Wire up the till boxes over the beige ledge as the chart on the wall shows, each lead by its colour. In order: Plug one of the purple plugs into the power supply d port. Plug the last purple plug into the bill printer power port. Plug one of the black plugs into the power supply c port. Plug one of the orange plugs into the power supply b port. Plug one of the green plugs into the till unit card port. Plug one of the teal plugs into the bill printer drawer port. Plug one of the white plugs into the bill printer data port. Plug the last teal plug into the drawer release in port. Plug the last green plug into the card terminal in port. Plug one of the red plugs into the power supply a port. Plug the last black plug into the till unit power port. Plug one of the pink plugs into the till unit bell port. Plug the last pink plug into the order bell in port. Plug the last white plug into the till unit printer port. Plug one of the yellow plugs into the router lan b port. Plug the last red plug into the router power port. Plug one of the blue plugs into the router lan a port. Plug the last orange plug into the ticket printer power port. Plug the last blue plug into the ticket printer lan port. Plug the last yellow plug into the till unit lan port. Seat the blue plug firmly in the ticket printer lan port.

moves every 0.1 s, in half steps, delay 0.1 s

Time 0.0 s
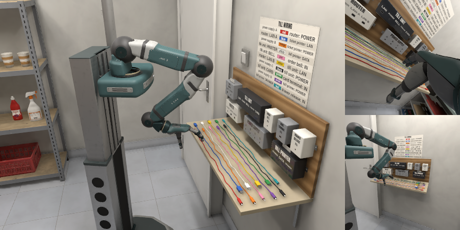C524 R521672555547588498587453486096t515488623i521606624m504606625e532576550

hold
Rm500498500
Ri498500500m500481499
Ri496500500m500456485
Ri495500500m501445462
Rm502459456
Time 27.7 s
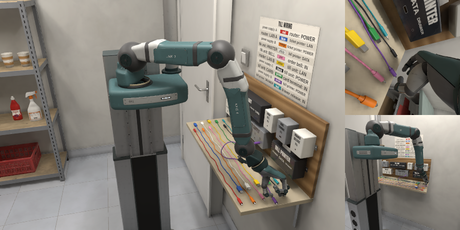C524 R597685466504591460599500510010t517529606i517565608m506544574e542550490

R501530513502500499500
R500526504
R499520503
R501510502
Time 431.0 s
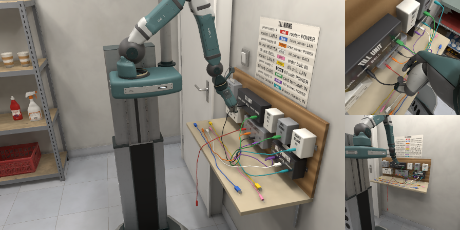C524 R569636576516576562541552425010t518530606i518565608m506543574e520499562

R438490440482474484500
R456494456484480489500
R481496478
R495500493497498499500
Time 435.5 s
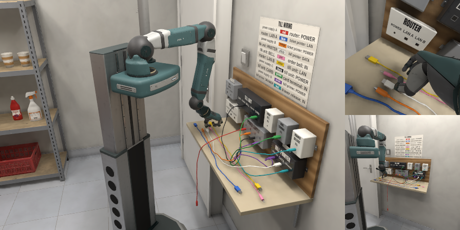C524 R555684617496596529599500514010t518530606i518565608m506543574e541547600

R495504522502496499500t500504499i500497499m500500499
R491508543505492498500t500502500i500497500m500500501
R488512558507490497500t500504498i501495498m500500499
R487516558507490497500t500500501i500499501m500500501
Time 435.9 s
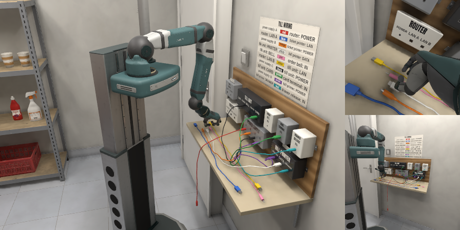C524 R554685623496595531598498518006t518532606i518562607m506543574e539549604

R488522542t500503499i500496499m500500499
R493528523503496501500t500498501i500501501m500500501
R497526508
R500520500502500499500t500498501
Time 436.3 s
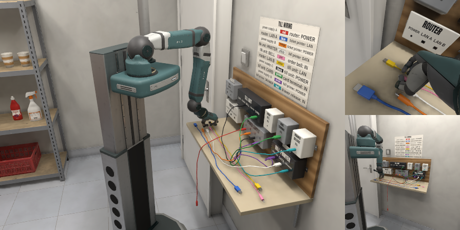C524 R552690631495594534597497522003t518533606i518561607m506543574e536554609

R501510493499500498500
R503502488497500499500
R503500483497500499500
R503500481497500499500
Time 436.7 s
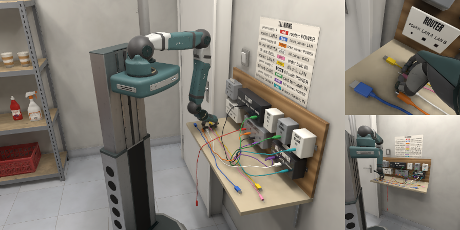C524 R552692629496594533597497522005t518532606i518562608m506543574e536557609

R503500481496500500500
R503500483496500500500
R503500483
R503500483497500499500
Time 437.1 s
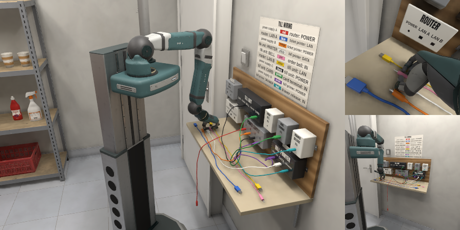C524 R553692625496595530598497522005t518532606i518562608m506543574e538556606

hold
hold
hold
R500502500497500503500t499500500
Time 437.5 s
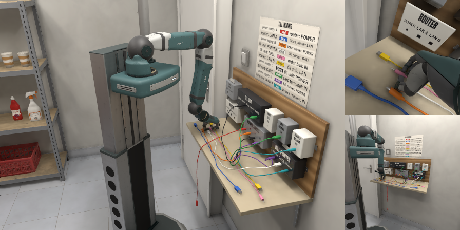C524 R553692624497596529598497522005t518532606i518562608m506543574e539556605

R500502500496500506500
hold
hold
R498502501
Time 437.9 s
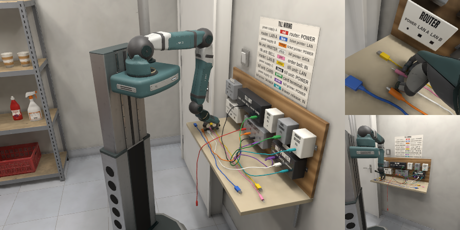C524 R553692623494596528598500522005t517532606i518562608m506543574e539555605

Rt500505500i500495500
hold
R500500500
Rt500499500i500499500
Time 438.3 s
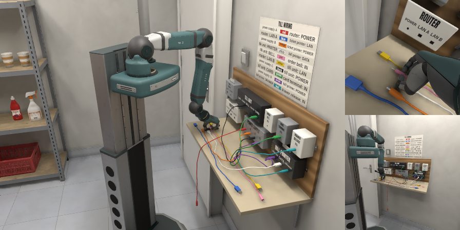C524 R553692624494596528598500522000t517536606i518559608m506543574e539556605

Rt500499499i500498499m500500499
Rm500500497
Rt501501499i501497499
Rm500500497
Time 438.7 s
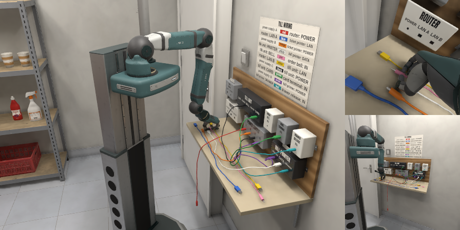C524 R553692624494596528598500522001t517535606i518558608m506543572e539555605

Rm500500497
hold
R500502500503504501500m500501498
R498502501512514503500i500498499
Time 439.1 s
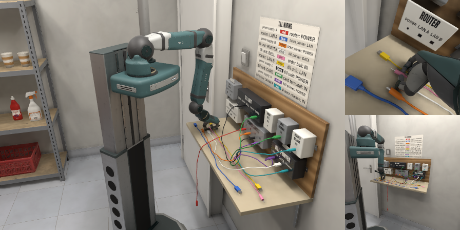C524 R553692624494596528598500522000t518535606i519557608m506543569e539555605

R498502501521522504500
R498502501523524503500t500502499
R499502498521520502500
R499502498512512501500
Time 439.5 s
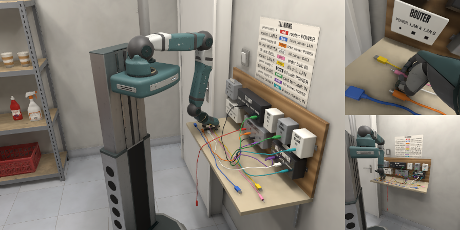C524 R553692624497591542600500507001t518535606i519557607m506544568e539559605

hold
hold
Rt500503499i500497499
R500500500500500500500t501508497i501493497
Rt501513493i502488493m500500498
